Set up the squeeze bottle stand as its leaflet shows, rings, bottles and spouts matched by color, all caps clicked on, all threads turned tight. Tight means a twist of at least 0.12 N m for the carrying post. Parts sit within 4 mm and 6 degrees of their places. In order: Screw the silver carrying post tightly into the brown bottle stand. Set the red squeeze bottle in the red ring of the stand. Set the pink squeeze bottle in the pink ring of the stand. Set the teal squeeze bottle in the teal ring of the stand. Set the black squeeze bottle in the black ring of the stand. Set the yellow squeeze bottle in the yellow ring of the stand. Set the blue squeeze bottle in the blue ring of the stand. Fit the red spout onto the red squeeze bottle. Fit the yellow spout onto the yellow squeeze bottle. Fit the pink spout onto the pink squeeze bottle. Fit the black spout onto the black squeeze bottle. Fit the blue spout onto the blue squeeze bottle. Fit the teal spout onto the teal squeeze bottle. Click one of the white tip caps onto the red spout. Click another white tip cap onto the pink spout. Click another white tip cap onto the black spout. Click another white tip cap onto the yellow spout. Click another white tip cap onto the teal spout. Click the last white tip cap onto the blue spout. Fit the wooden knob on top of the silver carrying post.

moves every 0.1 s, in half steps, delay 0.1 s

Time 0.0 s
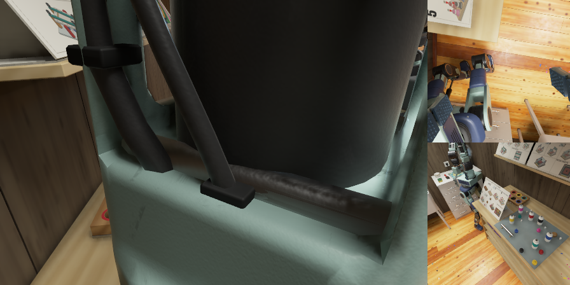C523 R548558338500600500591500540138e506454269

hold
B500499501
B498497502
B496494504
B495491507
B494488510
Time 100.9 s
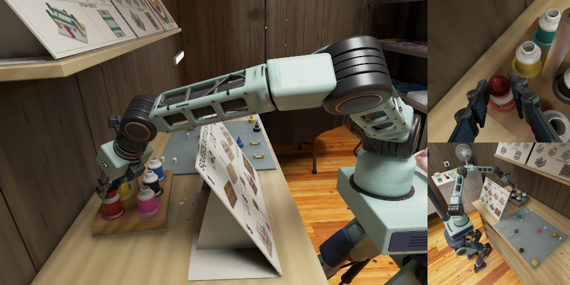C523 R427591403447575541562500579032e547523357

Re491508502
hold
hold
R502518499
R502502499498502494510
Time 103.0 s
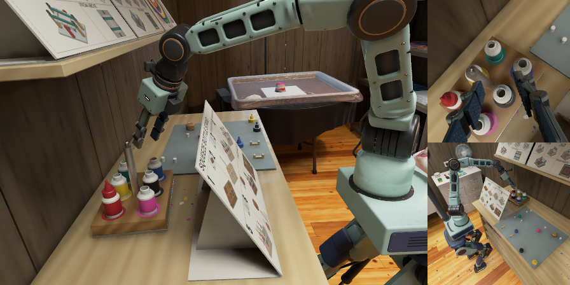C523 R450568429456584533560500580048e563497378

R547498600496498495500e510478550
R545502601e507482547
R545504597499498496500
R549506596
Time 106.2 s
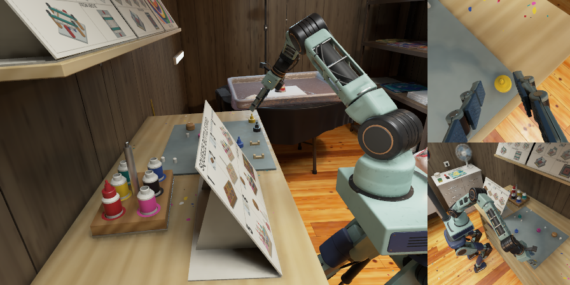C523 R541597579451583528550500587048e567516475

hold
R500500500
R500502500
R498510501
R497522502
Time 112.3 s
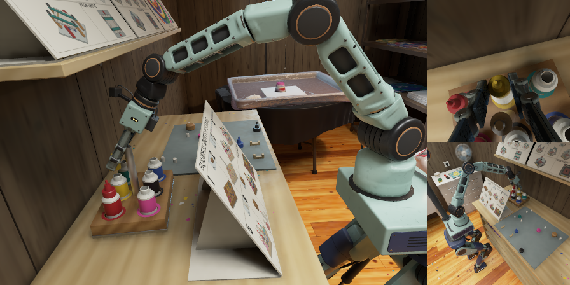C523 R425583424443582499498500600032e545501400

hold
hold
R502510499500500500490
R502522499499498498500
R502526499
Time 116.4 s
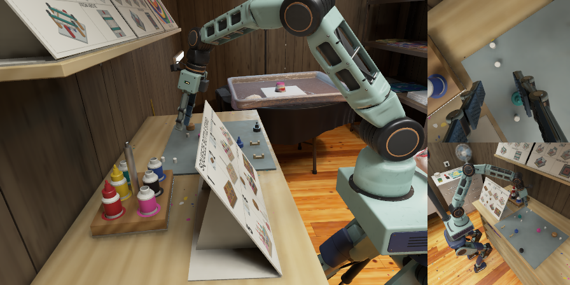C523 R466581487468595506532505595048e548499420

R525532596504518502500
R525532596506518501500
R525534596506518501500
R523532595504518502500
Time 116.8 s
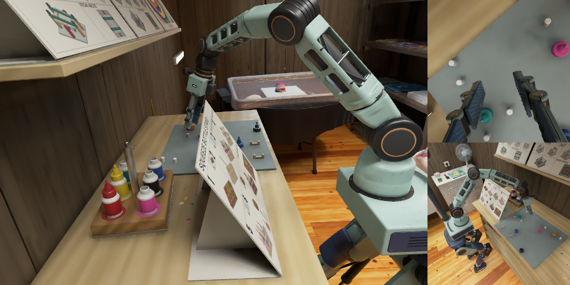C523 R472588509469594513545503589048e543504430

R524532592504518502500e478536544
R522530586504518502500
R518526574504516502500
R515520561504512502500
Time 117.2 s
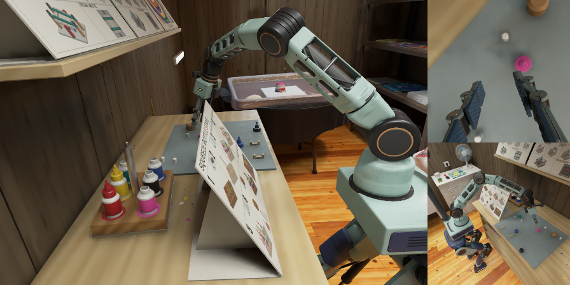C523 R477595529470593519556501583048e539512441

R510514540504508502500
R507508522
R503504510
hold
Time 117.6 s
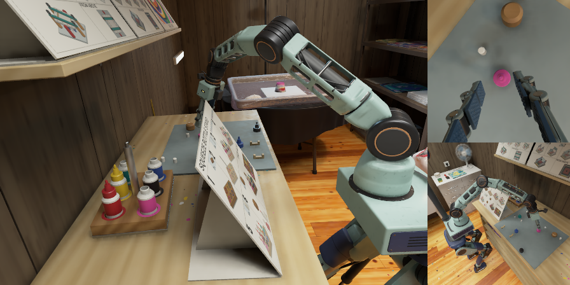C523 R479598539470593523562501579048e538516446

hold
hold
R498508501
R497520502500502500500
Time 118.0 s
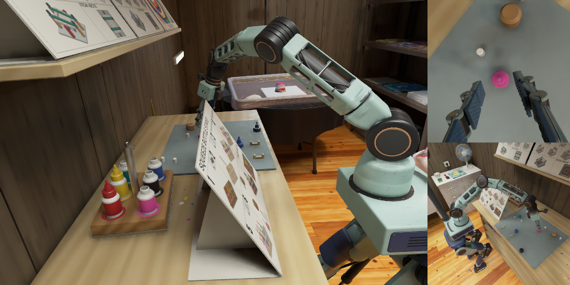C523 R479599540470593523562500579048e538516446

R495536504
R492546503
R494548505
R494542505
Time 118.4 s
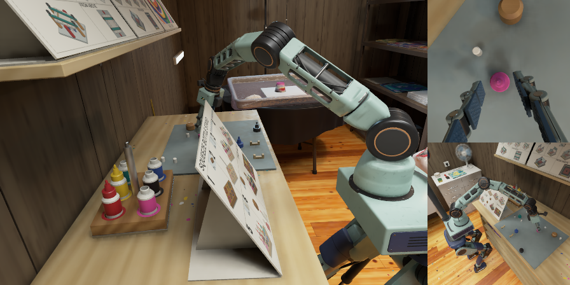C523 R478607541470593523562500578048e536519448

R495528504
R497516502
R498506501
R500502500
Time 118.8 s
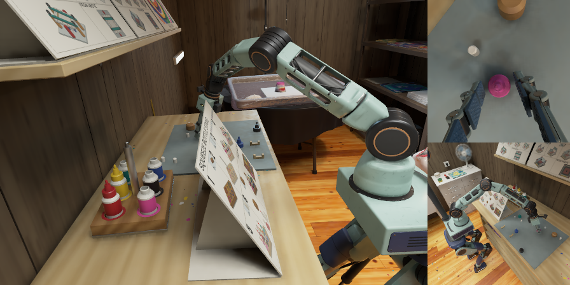C523 R477613541470593523562500578048e535522450

R500500500500500500481
hold
hold
hold
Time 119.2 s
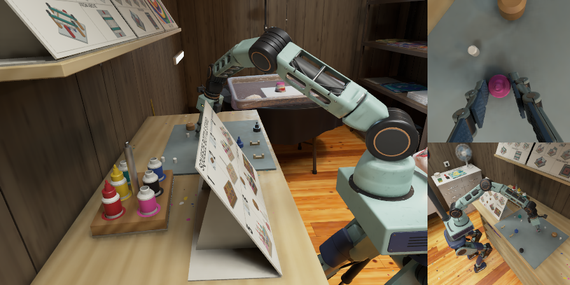C523 R477613541470593523562500578033e535522450

hold
hold
R500488500
R498474494
R491456474500502497500e496484471
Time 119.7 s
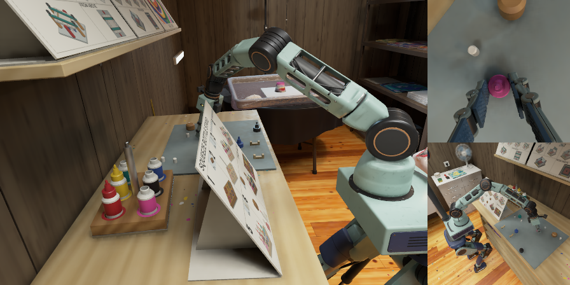C523 R477612541470593523562500578033e535522450

R481446454e493480453
R470450430499502496500
R465458416498504494500
R462468409498504491500
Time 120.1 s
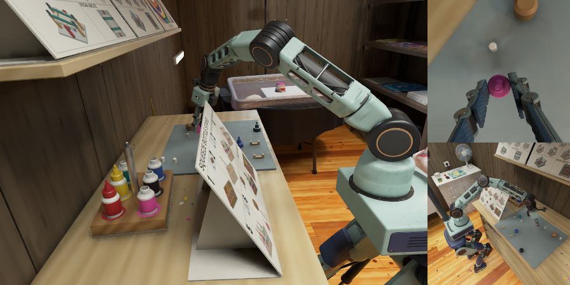C523 R473601532472593523563499577033e534517440

R459472405497504492500
R462476406497504492500
R462478406498504494500
R463478403498502494500
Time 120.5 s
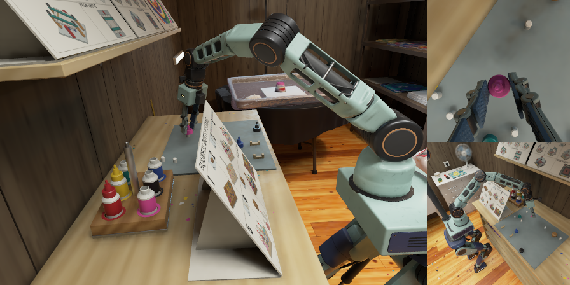C523 R465595511478595523566497575033e533514426

R464480402498502494500e494500442
R469480401e497498440
R472482399e506492441
R479482398e516484441
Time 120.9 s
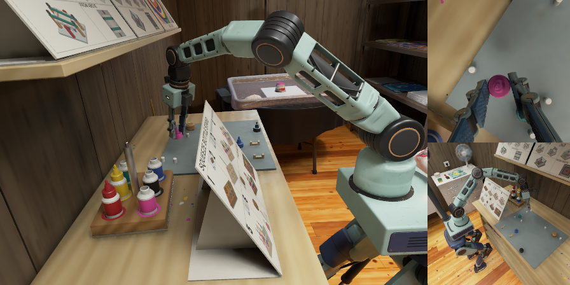C523 R457590489482596523567495574033e532512413

R485484399500500503500e522480439
R486484398500498503500
R489486398500496503500
R491486397501498504500
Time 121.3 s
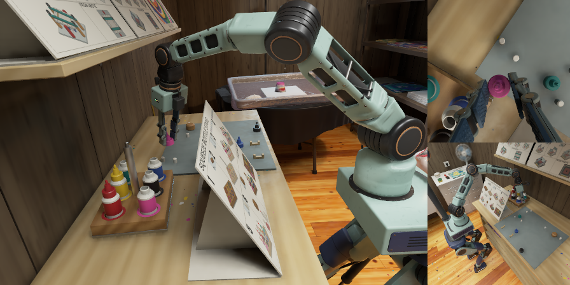C523 R454586467480595523566496575033e537508399

R491490394501498504500
R491492394501496504500e529494446
R489496396
R490500396500498503500
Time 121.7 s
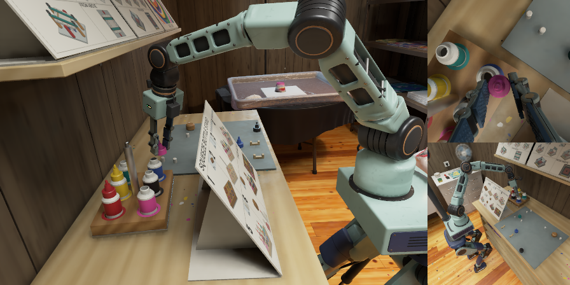C523 R452584444477594523565498576033e545505387

R489500396501498504500
R492502399501496504500
R491504404501496504500
R492504419e516512461
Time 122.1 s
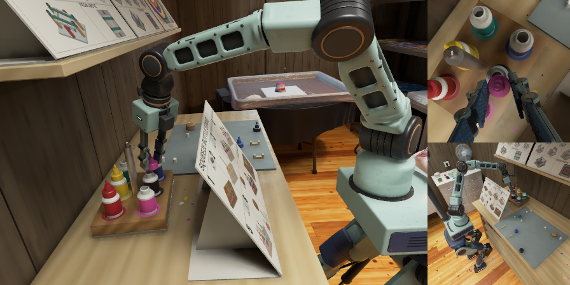C523 R450584421473594523563499577033e550505376

R494502435500498503500
R495502456
R497502472
hold
